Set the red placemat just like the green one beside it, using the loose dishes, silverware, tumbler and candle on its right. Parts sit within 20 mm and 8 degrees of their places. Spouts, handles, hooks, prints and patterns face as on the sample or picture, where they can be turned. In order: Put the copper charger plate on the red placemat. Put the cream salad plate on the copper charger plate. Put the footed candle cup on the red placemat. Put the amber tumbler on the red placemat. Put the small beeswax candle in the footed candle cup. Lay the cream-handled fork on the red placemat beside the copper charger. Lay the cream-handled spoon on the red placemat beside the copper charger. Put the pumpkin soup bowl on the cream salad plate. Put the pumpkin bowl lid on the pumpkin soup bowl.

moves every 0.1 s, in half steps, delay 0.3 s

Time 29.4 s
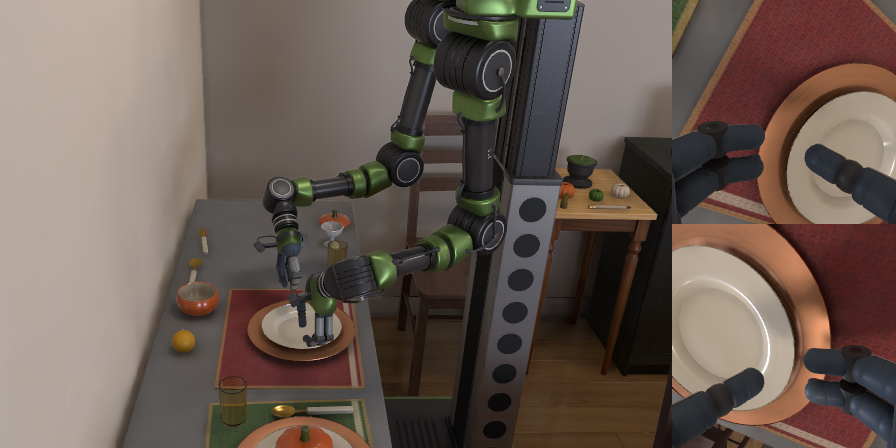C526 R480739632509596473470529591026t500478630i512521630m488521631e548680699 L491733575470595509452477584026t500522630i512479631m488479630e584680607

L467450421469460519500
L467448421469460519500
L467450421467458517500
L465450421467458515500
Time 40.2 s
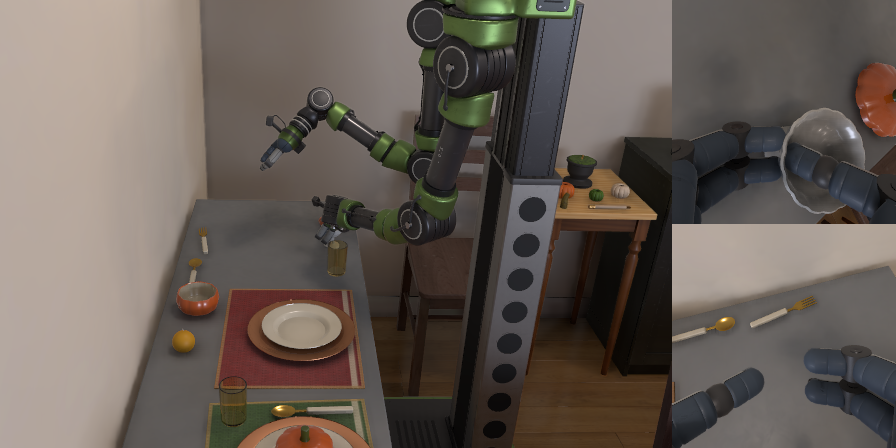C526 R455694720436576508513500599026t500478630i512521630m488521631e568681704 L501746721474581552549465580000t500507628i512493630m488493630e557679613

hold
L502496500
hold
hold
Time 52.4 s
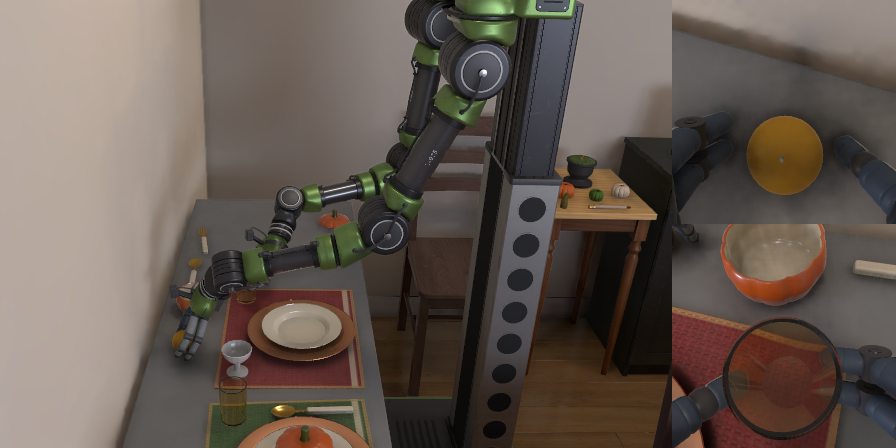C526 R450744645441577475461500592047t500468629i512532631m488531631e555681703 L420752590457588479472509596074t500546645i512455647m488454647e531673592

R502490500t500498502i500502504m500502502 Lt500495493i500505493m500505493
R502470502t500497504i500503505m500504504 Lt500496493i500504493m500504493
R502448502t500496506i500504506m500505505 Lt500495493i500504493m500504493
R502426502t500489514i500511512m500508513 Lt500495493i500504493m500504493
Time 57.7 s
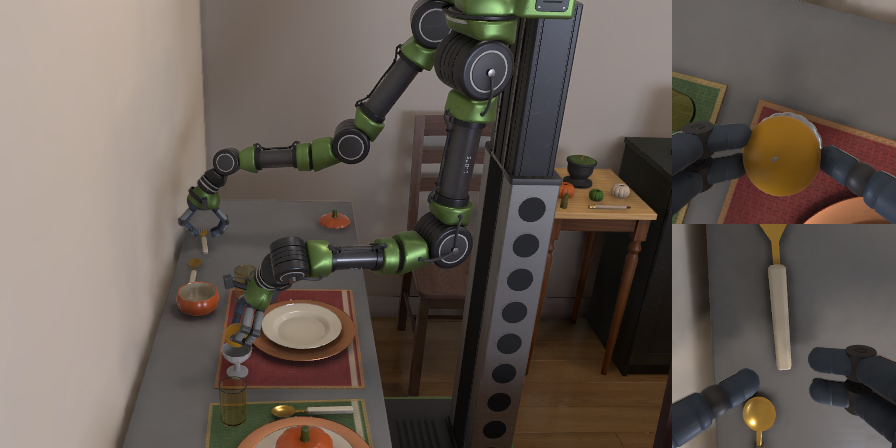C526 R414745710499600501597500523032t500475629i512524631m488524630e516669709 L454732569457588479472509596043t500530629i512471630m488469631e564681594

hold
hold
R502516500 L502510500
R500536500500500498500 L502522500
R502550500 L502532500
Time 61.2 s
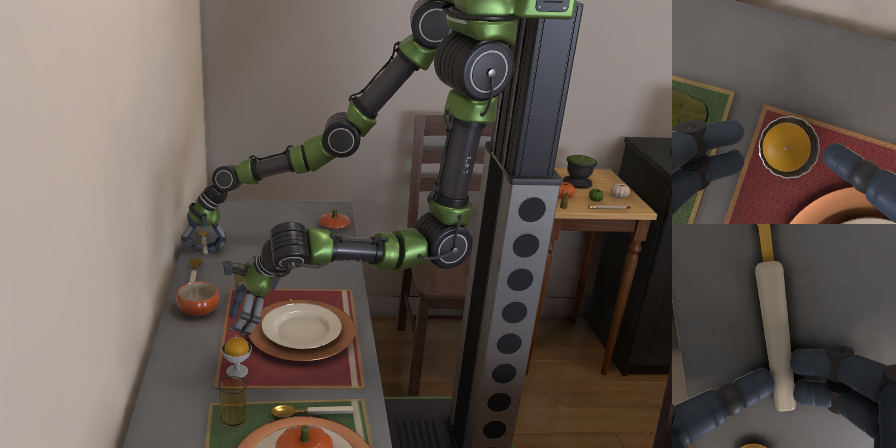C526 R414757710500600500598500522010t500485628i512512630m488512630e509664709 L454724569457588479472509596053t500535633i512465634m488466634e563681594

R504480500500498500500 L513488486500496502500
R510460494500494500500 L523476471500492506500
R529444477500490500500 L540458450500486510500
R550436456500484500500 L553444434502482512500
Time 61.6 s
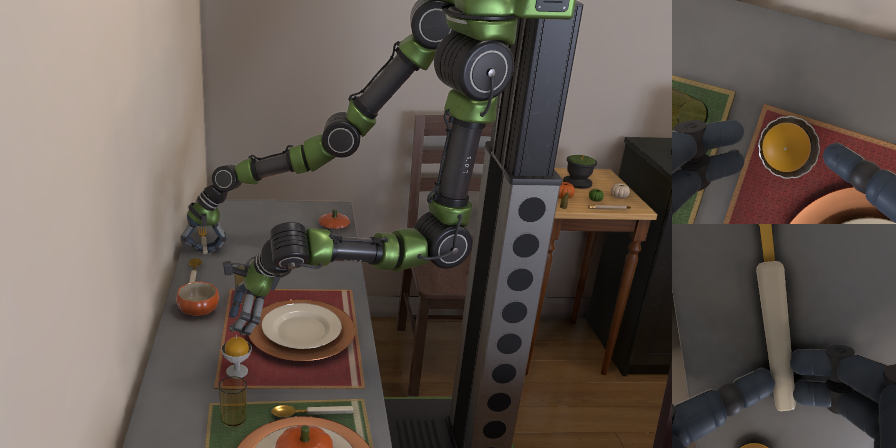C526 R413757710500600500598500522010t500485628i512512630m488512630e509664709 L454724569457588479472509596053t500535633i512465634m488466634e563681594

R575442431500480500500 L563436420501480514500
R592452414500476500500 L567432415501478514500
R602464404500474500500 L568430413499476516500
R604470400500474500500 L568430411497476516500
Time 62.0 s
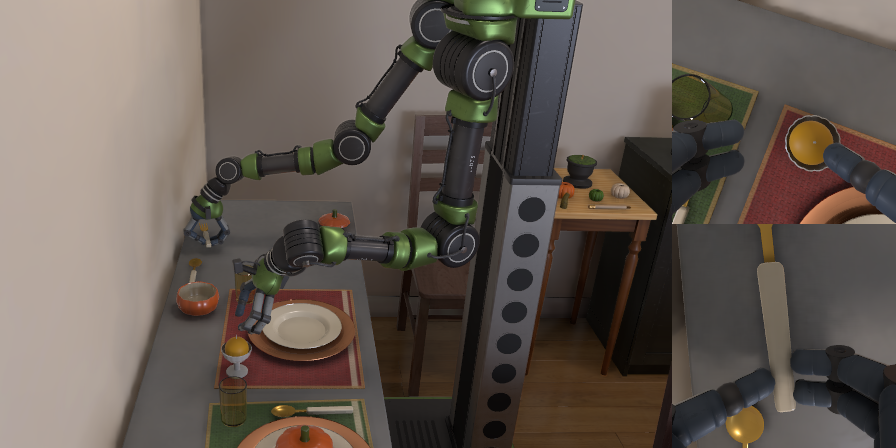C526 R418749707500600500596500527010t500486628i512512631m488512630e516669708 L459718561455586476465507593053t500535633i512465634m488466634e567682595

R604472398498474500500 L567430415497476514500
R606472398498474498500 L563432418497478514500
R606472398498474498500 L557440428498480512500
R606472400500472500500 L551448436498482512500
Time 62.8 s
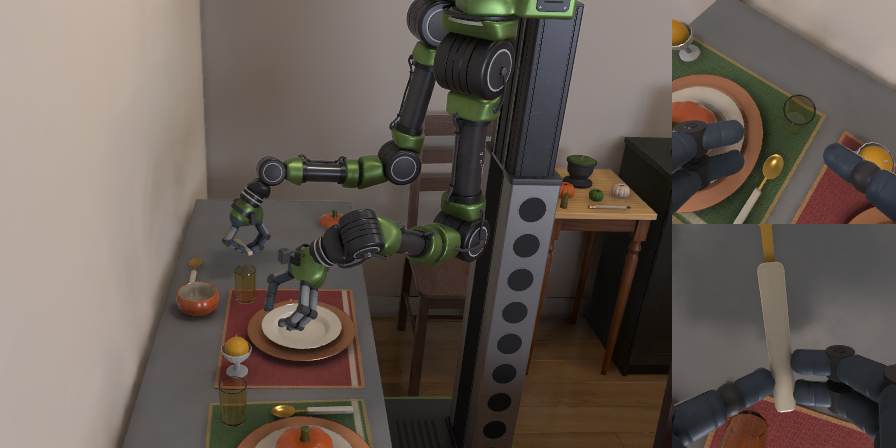C526 R450739676500600500585500553010t500486628i512512631m488512630e548680703 L479697536449578464444501583053t500535633i512465634m488466634e573681600

R598470394498474498500
R596472392500472500500
R591472386500472500500
R585470381500472500500
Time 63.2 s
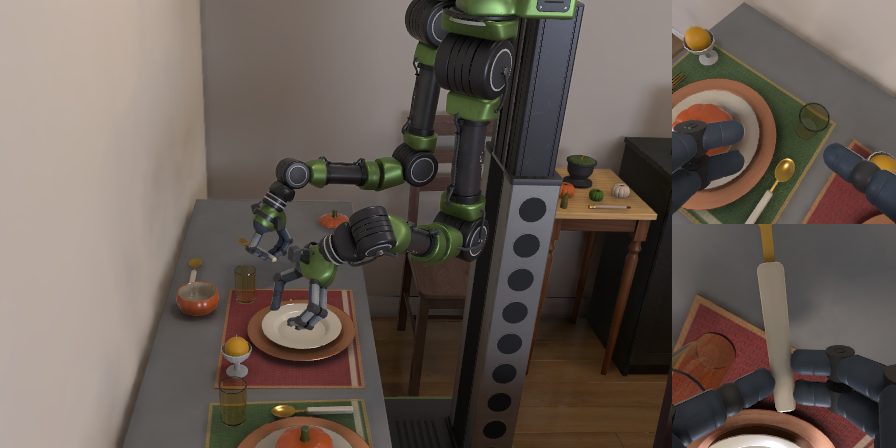C526 R466734660500600500576500565010t500486628i512512631m488512630e558681704 L482694532449577462441500580053t500535633i512465634m488466634e573681601

R575468375498472498500
R569468373498472498500
R561470368498472498500
R555470368498472500500
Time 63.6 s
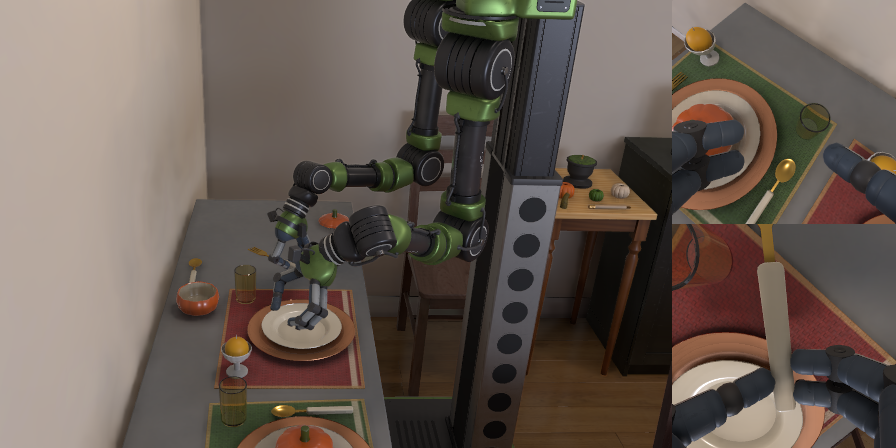C526 R480730642500600501565500576010t500486628i512512631m488512630e562682705 L482694531449577461440501580053t500535633i512465634m488466634e573681601

R551470366498472500500t500505498i500495496
R549468364498472500500
R549468364498472500500
R549468364500470500500
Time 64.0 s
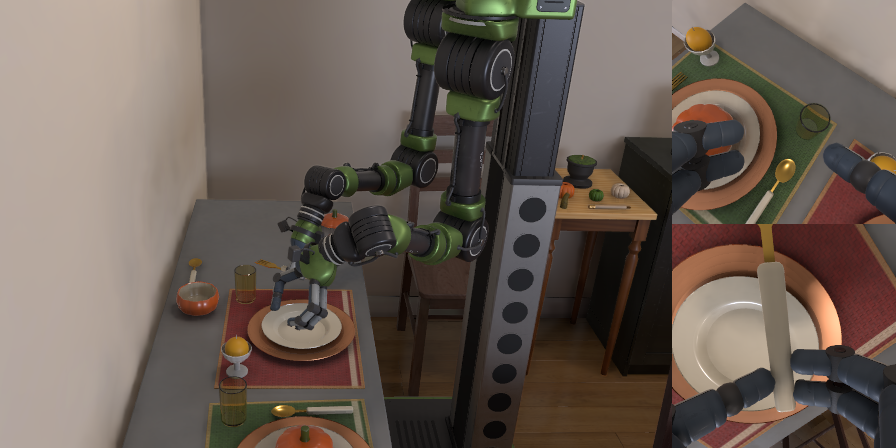C526 R490725621500600501553499585010t500486628i512512631m488512630e558681700 L482694531449577461440501580053t500535633i512465634m488466634e573681601

R549468364500470500500
R549470364498470500500
R547484364498470500500
R545502368498472500500
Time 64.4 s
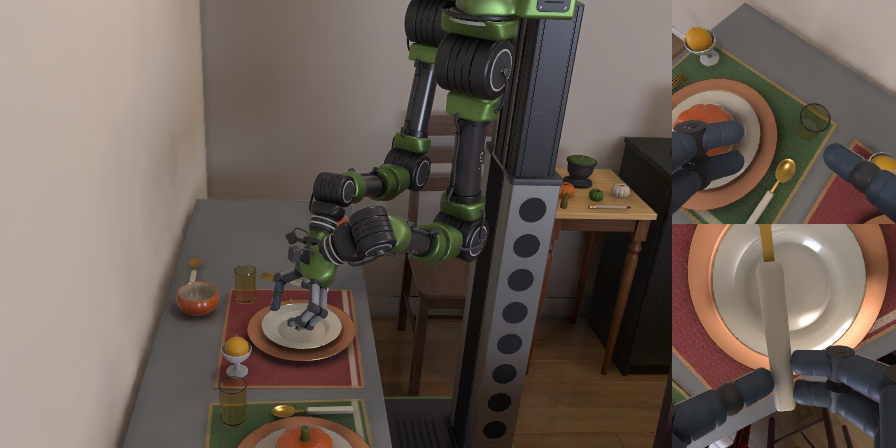C526 R498721599500600501539499592010t500485628i512512630m488512630e552679689 L482694531449577461440501580053t500535633i512465634m488466634e573681601

R541540384498472498500
R536574405498472500500
R526606439498472500500
R517622469498474500500
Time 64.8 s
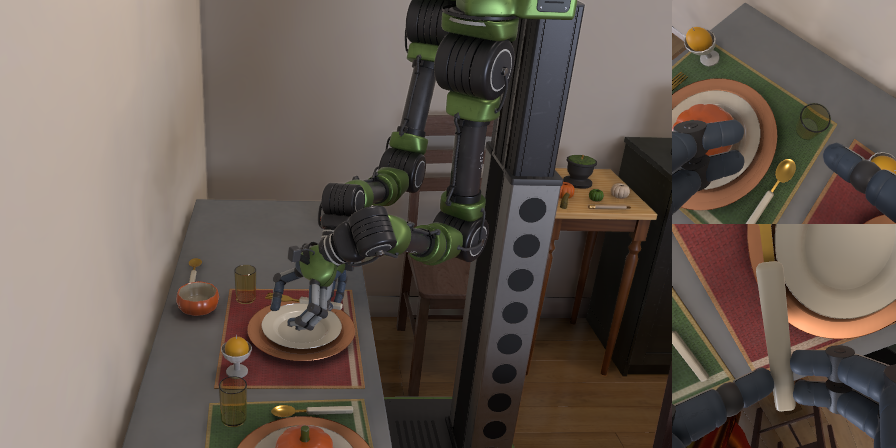C526 R505719578500600501524499597010t500485628i512512630m488512630e547674674 L482694531449577462440501580053t500535633i512465634m488466634e573681601

R508622492498476500500
R504614506498480500500
R500598510498484500500
R500584510498488500500
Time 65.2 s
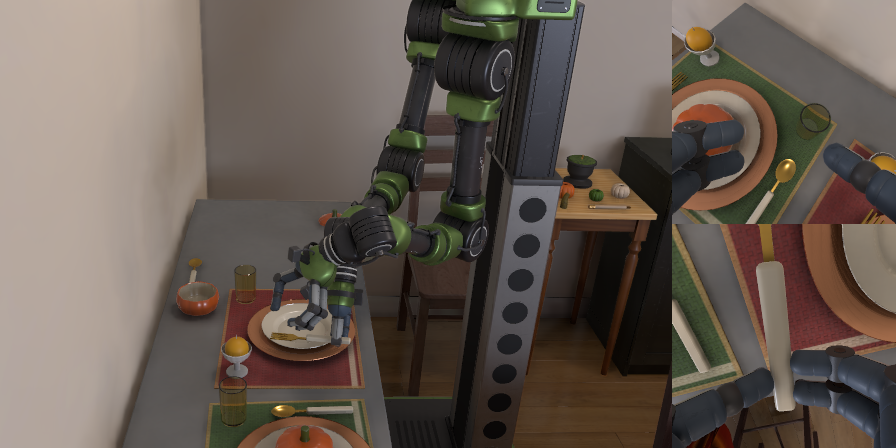C526 R509735567500600501509499600010t500485628i512512630m488512630e545669664 L482694531449577462440501580053t500535633i512465634m488466634e573681601

R502566508
R502548504
R502528504
hold
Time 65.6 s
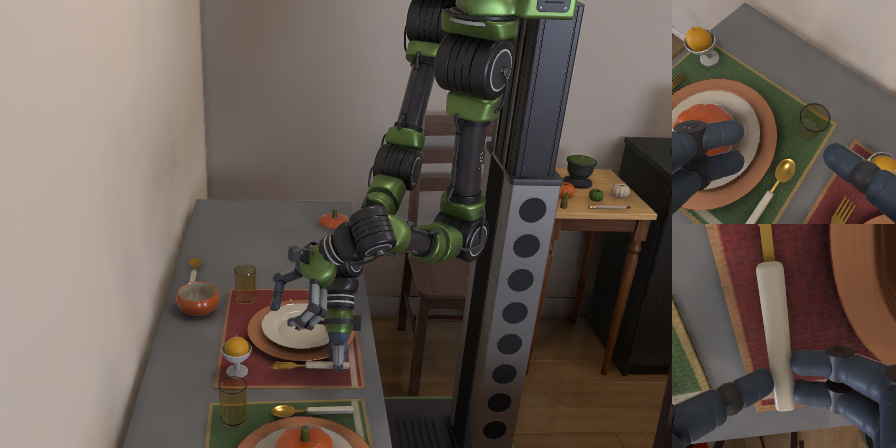C526 R509751568501600501500499600010t500485628i512512630m488512630e543667661 L482694531449577462440501580053t500535633i512465634m488466634e573681601

hold
hold
hold
hold
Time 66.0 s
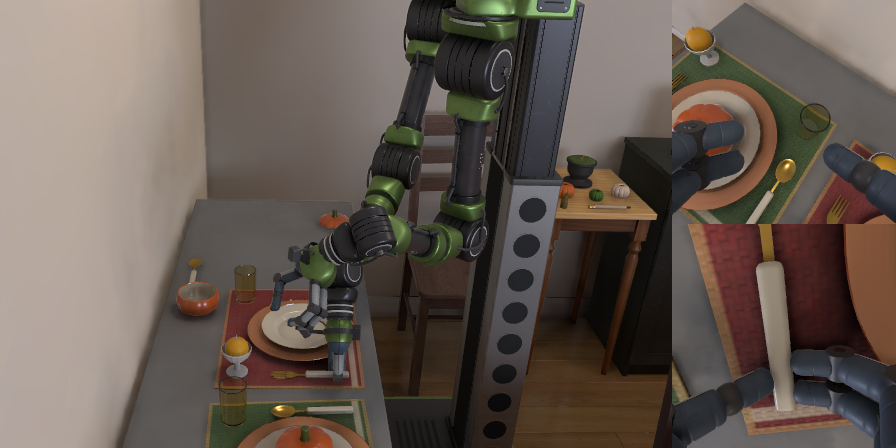C526 R509756568501600500499500600010t500485628i512512630m488512630e542666658 L482694531449577462440501580053t500535633i512465634m488466634e573681601

hold
R502498504 L502498504
hold
hold
R502498502
Ri500496498m500495497
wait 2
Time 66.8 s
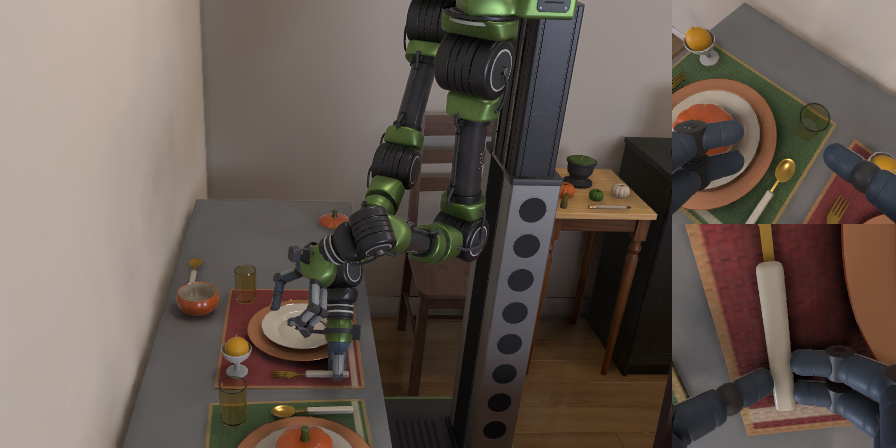C526 R509756569501600500499500600010t500485628i512512630m488512630e542666659 L482694532449577462440501580053t500535633i512465634m488466634e573681601

Rt500503499i500498499m500498499
R502496502t500501500i500499500m500500501
R502494502t500498500i500501500m500502500
R502492502t500497500i500503500m500503500
R502480502t500496499i500504499m500504499
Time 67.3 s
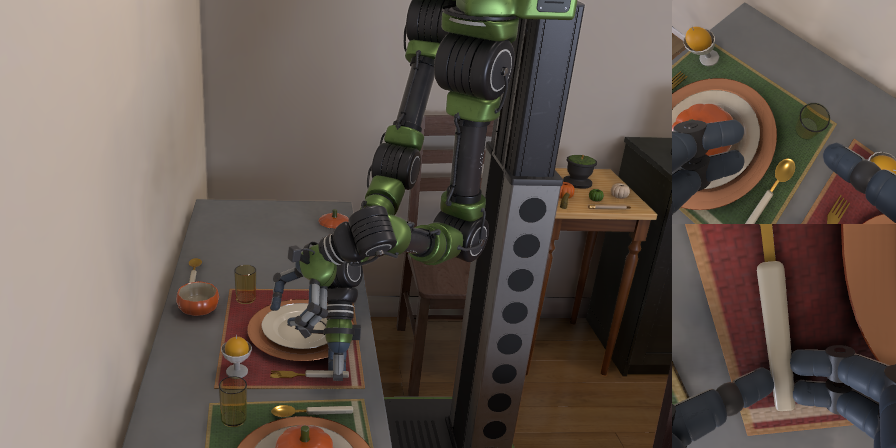C526 R509756569501600500499500600010t500485629i512512630m488512630e542666659 L482694532449577462440501580053t500535633i512465634m488466634e573681601

R502466502t500495500i500506500m500506500
R502452502t500497500
R502446502t500498501
R502448502i500502500m500502500
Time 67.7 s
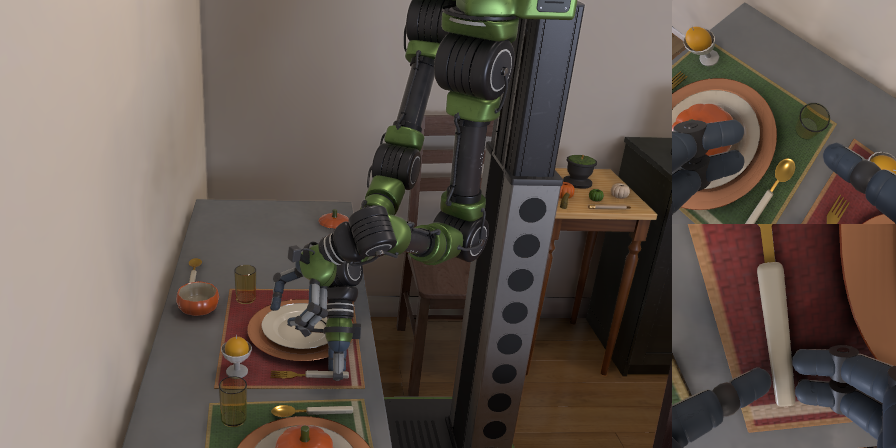C526 R509755569501600500499500600016t500482629i512515630m488515630e542666659 L482694532449577462440501580053t500535633i512465634m488466634e573681601

R502458502
R502474504i500501500
R502486502
hold
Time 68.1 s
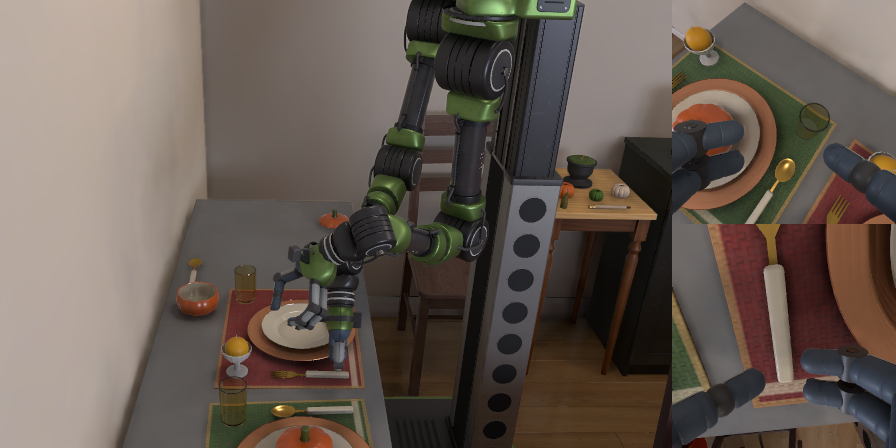C526 R509747569500600500499500600024t500479629i512519630m488520631e543668662 L482694532449577462440501580053t500535633i512465634m488466634e573681601

hold
hold
B500503499
B501511494
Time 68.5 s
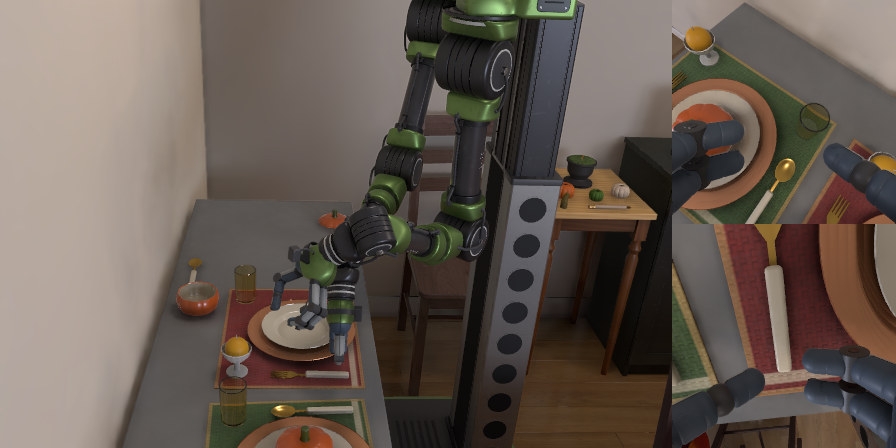C526 R509744569501600500499500600025t500479629i512520630m488520630e544669663 L482694532449577462440501580053t500535633i512465634m488466634e573681601

B503524488
B505537482
B506547477
B507554474
R500500496 B508557472
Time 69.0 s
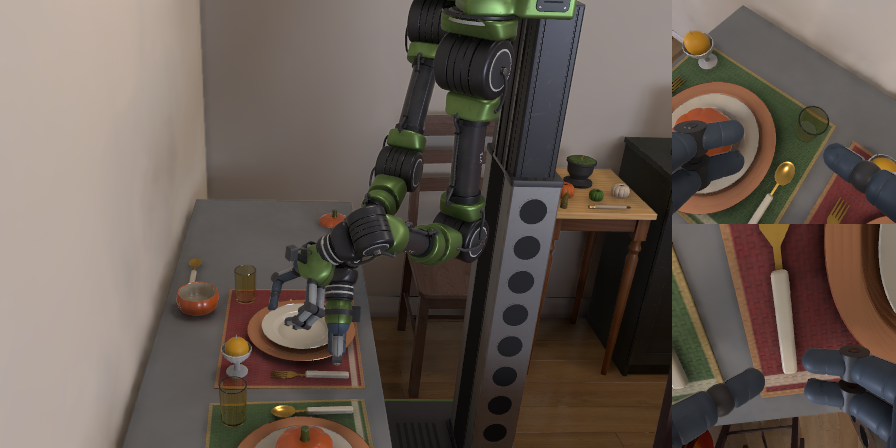C526 R508743567500600500501500600025t500479629i512520630m488520630e544669659 L480693530448577462442501581053t500535633i512465634m488466634e572681597

B508557472
B508553473
B507547476
B505538481
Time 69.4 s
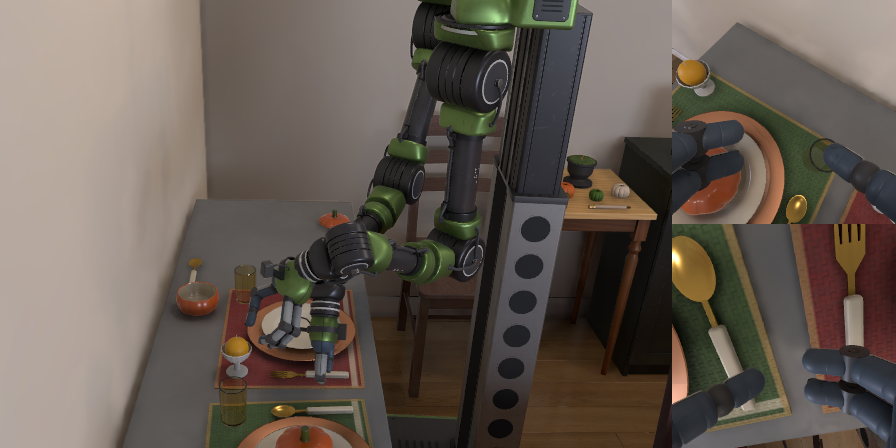C526 R500744550500600500508500600025t500479629i512520630m488520630e542669641 L469694515446577466448500585053t500535633i512465634m488466634e566681576

B503527486
L504494506500500502500 B502514493
hold
hold
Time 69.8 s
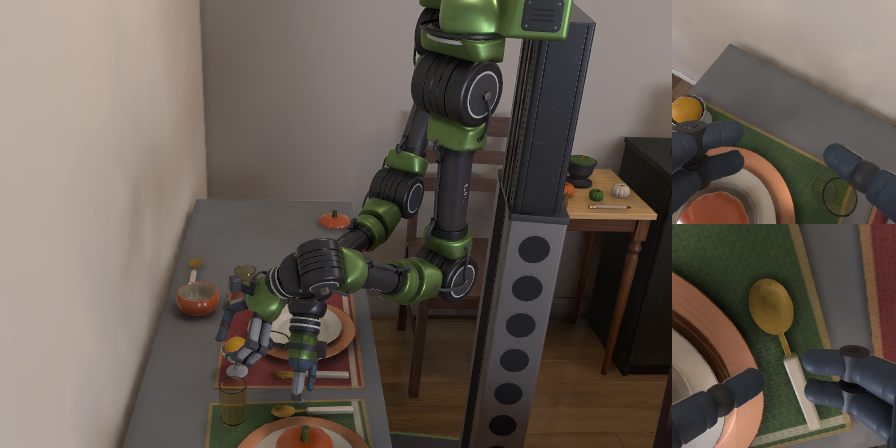C526 R490744536501600500515500599025t500479629i512520630m488520630e540669624 L458694504443577470454500589053t500535633i512465634m488466634e559681558

hold
L502500498
hold
hold
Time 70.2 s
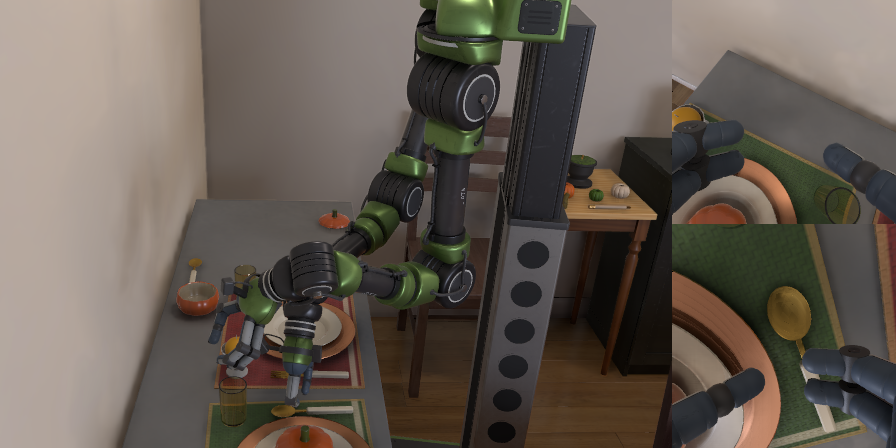C526 R489744534501600500516500599025t500479629i512520630m488520630e539669622 L456694502443576471455500589053t500535633i512465634m488466634e558681555

hold
hold
hold
hold
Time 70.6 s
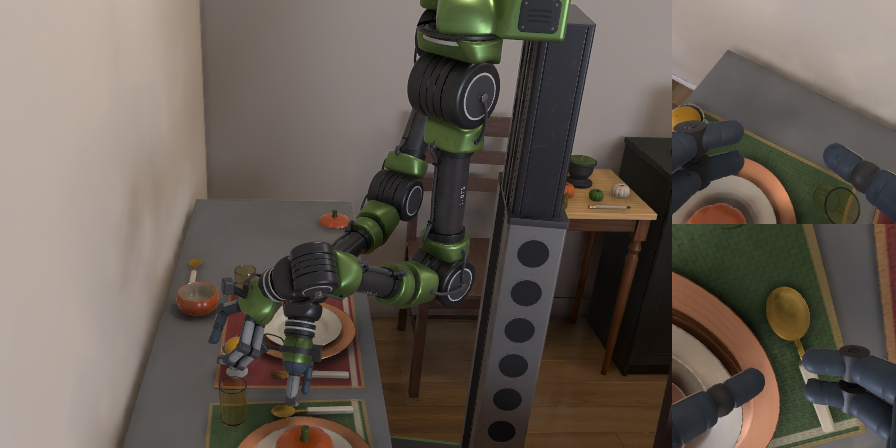C526 R489744534501600500516500599025t500479629i512520630m488520630e539669621 L456694502443577471455500589053t500535633i512465634m488466634e558681555

hold
hold
R500476504496506502500t500495500i500505500m500505500
R495452516492512506500t500487502i500513502m500513502
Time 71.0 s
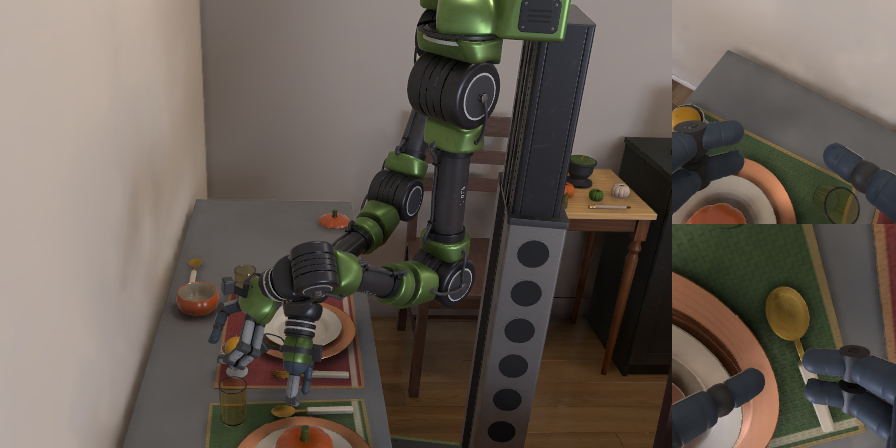C526 R489744534501600500516500599025t500479629i512520630m488520630e539669621 L456694502443576471455500589053t500535633i512465634m488466634e558681555

R482432543484520509500t500488501
R467428575479526513500
R452442604477530515500
R441458622477532517500m500501500
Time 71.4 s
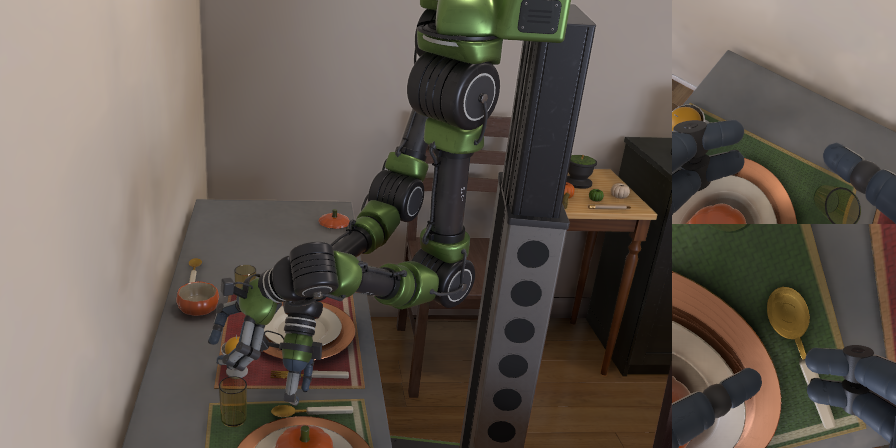C526 R489741534500600498518502598033t500474630i512524631m488524631e540670623 L456694502443577471455500589053t500535633i512465634m488466634e558681555

R437476632479532517500
R435486635481534517500
R435492635483534517500
R433492635485534515500
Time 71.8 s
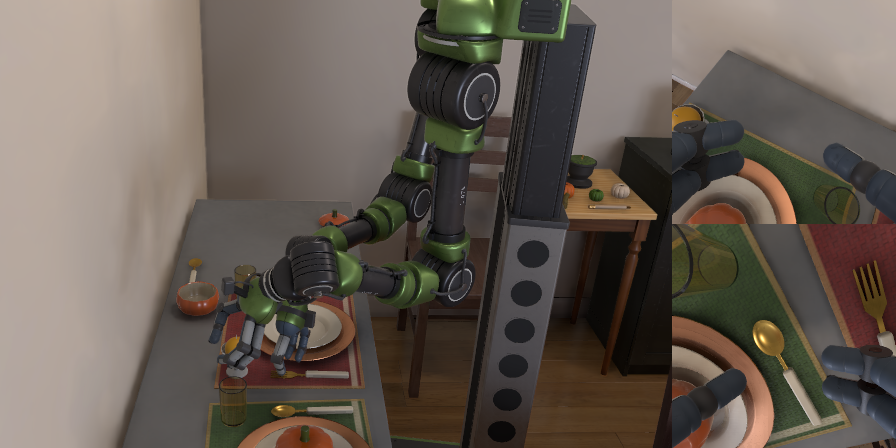C526 R482732547491599487532515594050t500466631i512533632m488533632e547677638 L456694502442576471455500589053t500535633i512465634m488466634e558681555

R433494635487534516500
R433494635489534514500
R433494633492534512500
R433492633496534510500
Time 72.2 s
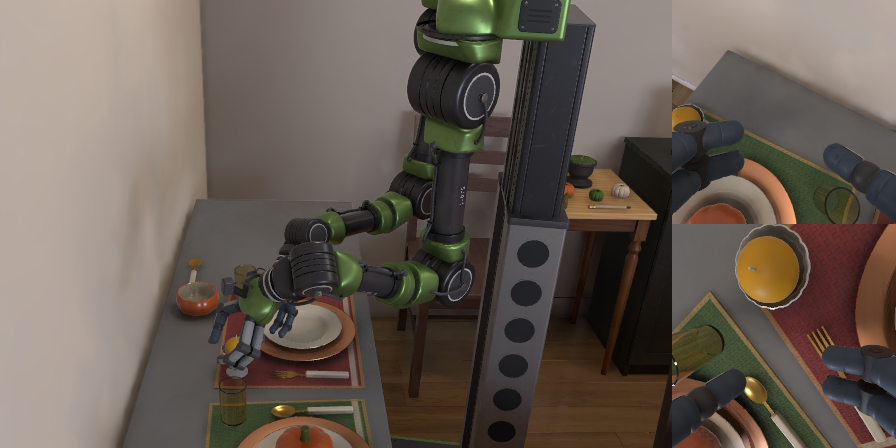C526 R470730568480596480546527584050t500466631i512533632m488533632e555680651 L456694502443577471455500589053t500535633i512465634m488466634e558681555

R433492633498534508500
R433492633500534506500
R431492633502532502500
R431492631502532498500
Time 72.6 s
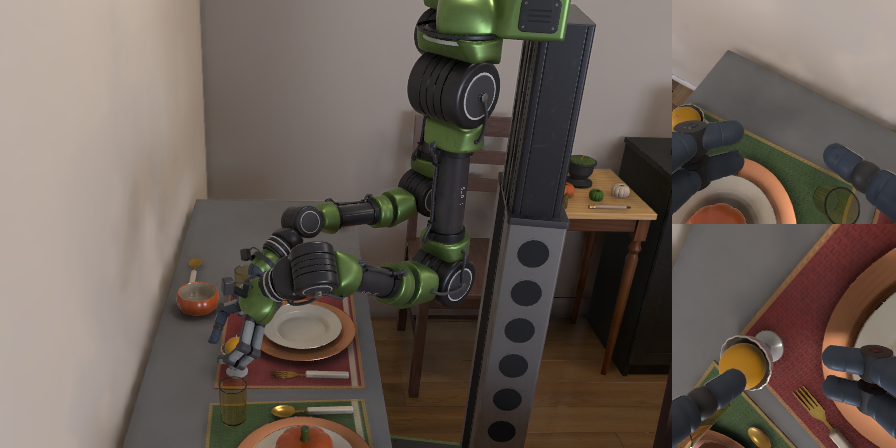C526 R459729589470593479559535573050t500466631i512533632m488533632e560681657 L456694502443576471455500589053t500535633i512465634m488466634e558681555

R431492631504534494500
R431494631504534492500
R431492631504534488500
R429492631505534486500
